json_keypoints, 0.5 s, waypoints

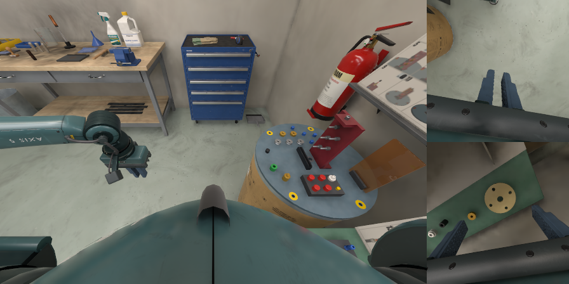R 91 -764 146, 2 1 -100, 96 -30 1, 110. L 342 243 160, 0 0 -100, -1 100 0, 14. Base. Head 0 49. Camera 107 0 587, 66 0 -75, 0 -100 0
{"right": {"points": [89.0, -764.3, 266.2, 28.9, -744.4, 145.3, 153.0, -782.9, 147.1]}, "left": {"points": [341.7, 243.7, 280.3, 342.0, 260.1, 160.3, 342.3, 226.4, 160.4]}, "base": [0.0, 0.0, 0.000], "head": [-0.001, 0.850]}

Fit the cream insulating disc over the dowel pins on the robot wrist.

{"right": {"points": [89.0, -772.5, 169.9, 28.8, -753.0, 49.0, 153.0, -791.5, 50.9]}, "head": [-0.002, 0.849]}
